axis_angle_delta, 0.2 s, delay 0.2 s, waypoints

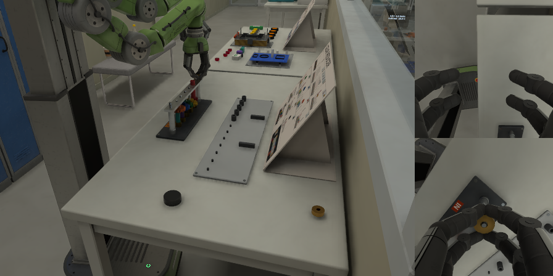R 331 188 120, 0 0 -100, 84 54 0, 0, tips 19 -4 147, 18 7 146, -18 5 146, -18 -8 144. L 276 511 170, 0 0 -100, 98 -19 0, 59, tips 18 38 138, 18 -37 138, -18 -38 138, -18 38 138. Base. Camera 528 -1045 544, -12 86 -49, 99 12 -3

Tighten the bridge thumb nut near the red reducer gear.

right position: -0.1 -0.2 0.3; rotation: 0.00 0.01 1.00 10.8; gripper: 1.5; thumb: -0.1 -1.2 0.0; index: 0.0 0.9 0.0; middle: 0.0 1.2 0.1; ring: 0.0 -0.8 0.2
left position: 0.0 -0.1 0.1; rotation: 0.99 -0.15 -0.04 0.1; gripper: 6.0; thumb: 0.0 0.1 0.0; index: 0.0 0.0 0.0; middle: 0.0 0.0 0.0; ring: 0.0 0.0 0.0
base: 0.0 0.0 0.0
